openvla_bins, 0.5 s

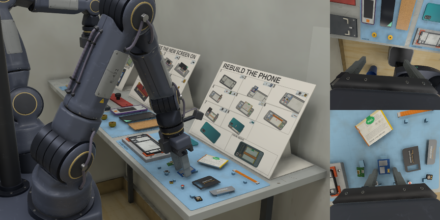R 51 173 1075, 23 90 37, 46 23 -86, 44. L -268 -162 1380, 0 95 31, 53 26 -80, 110. Base. Camera 515, 0 -95 -31

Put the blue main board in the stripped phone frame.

125 118 124 128 128 128 102 128 128 128 128 128 128 255 128 128 128
